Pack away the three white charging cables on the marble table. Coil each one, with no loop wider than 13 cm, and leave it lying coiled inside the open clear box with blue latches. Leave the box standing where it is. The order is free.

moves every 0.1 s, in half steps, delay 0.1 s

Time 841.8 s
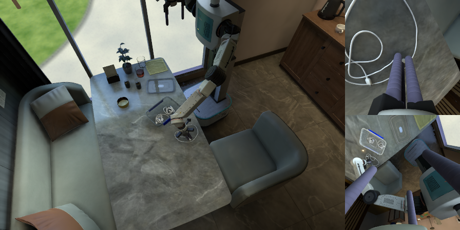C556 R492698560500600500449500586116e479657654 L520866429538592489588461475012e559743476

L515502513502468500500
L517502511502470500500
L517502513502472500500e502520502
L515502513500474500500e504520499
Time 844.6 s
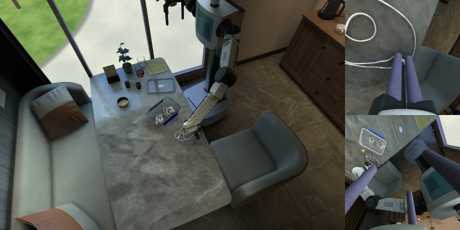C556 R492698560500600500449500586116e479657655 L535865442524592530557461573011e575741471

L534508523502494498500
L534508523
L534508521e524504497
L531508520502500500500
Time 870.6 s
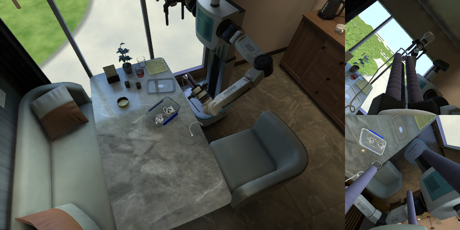C556 R493698560500600500449500586116e479657655 L511727465441454567557418494012e626722474

hold
L501496504506498509500
L501494504509494521500
L499494504506486534500
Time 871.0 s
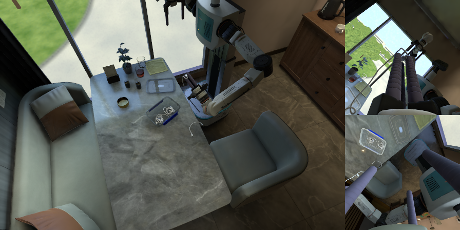C556 R493698560500600500449500586116e479657655 L511726465442450564561421493012e625722474

L499494504498476546500
L498496502482464549500
L498498500468454548500
L500498502457452545500
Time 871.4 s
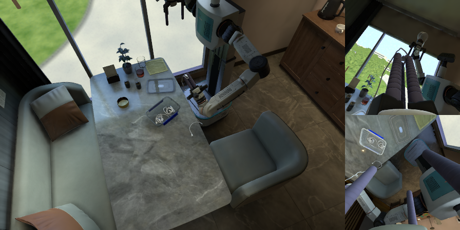C556 R492698560500600500449500586116e479657655 L510726465449436557583446514012e620722472

L498498502454452541500
L498496500452450542500
L498498500450452542500
L498498500448452543500
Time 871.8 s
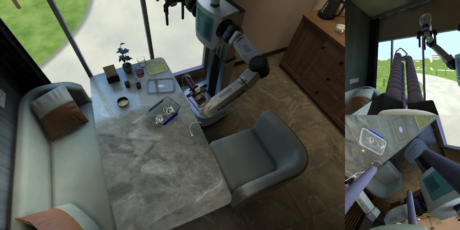C556 R493698560500600500449500586116e479657655 L509726464447440560580487558012e619722472

L498496500446452543500
L500496500446454543500e498490500
L502494500447456545500
L500492502445458545500
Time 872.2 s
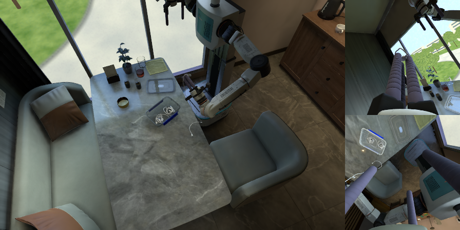C556 R493698560500600500449500586116e479657655 L509726463444447564551539577012e621721472

L500494502445460545500
L503494503443460548500e513518501
L503492503443460548500
L504494501441462548500
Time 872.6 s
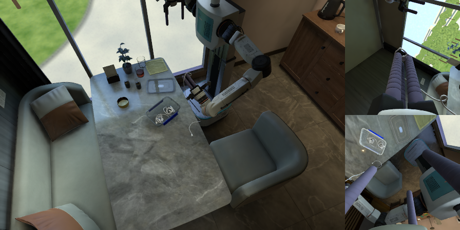C556 R492698560500600500449500586116e479657655 L509725463441455567506580560012e623722473

L503492505437464549500
L504494507433466550500
L504494507434468552500
L503496505434470552500
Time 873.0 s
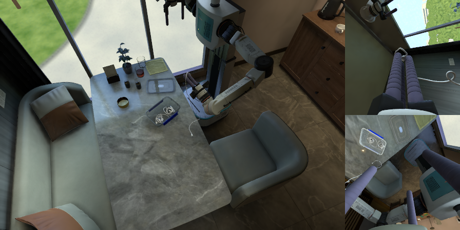C556 R493698560500600500449500586116e478657655 L509724463438465570462592512012e627724474

L506496507430472553500
L506496509428474553500
L506498509428478555500
L504500509431480557500
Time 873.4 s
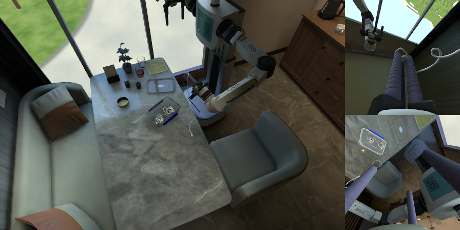C556 R493698560500600500449500586116e478657655 L510724464435477573432561459012e630726475

L504500509433482556500
L504500509435486558500
L504500509437488557500
L504502507441488558500
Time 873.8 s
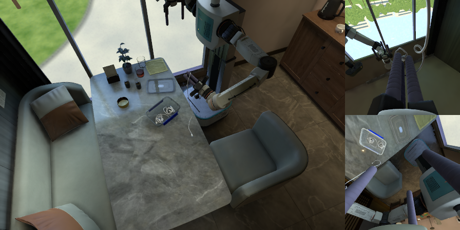C556 R493698560500600500449500586116e478657655 L511725465434486574425499433012e632727476

L503500505445488558500
L503502505445490558500
L504502507445490558500
L501502506445490558500
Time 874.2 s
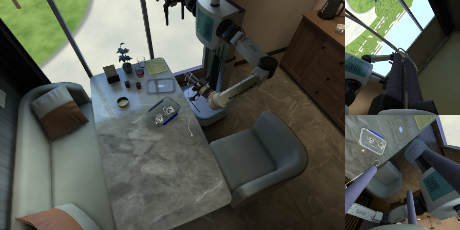C556 R493698560500600500449500586116e478657655 L511726465434488574444442441012e633728476

L501502506445492558500
L501502506445492558500
L501502504445492558500
L500502502447492557500
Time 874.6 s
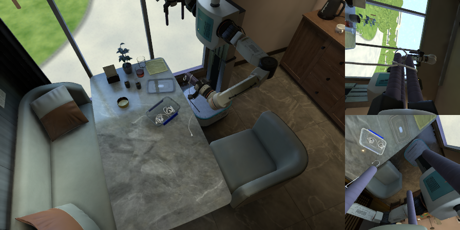C556 R493698560500600500449500586116e478657655 L511727466433490574482406471012e633729477

L498502502449494555500
L499502504460496542500
L501500504475496526500
L501498504489498513500
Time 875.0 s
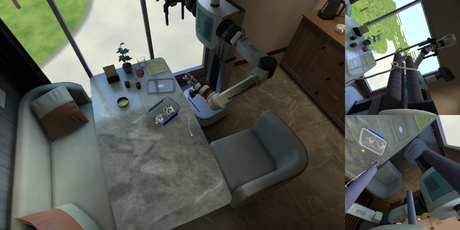C556 R493698560500600500449500586116e478657655 L511728465434491575518402504012e633728476

hold
hold
hold
hold
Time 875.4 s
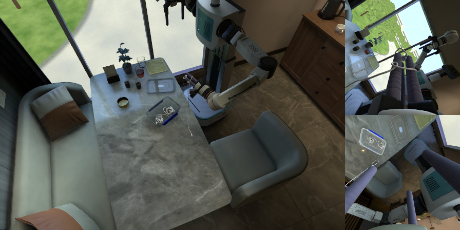C556 R493698560500600500449500586116e478657655 L511728465434491574521403507012e633728476

hold
hold
hold
hold
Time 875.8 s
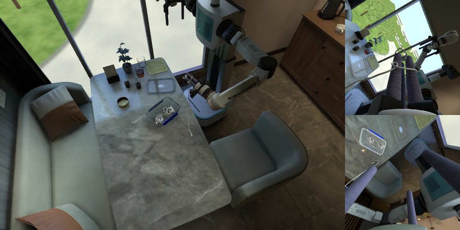C556 R493698560500600500449500586116e478657655 L511728465434491574521403507012e633728476

hold
hold
hold
hold
